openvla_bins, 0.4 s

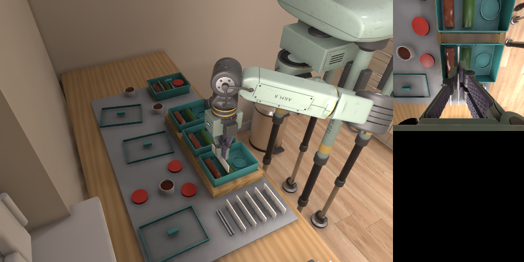R 69 59 815, 0 74 67, 90 -29 32, 2. Base. Camera 715, 0 -74 -67

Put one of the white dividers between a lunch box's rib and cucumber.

128 133 132 128 128 128 0 128 128 128
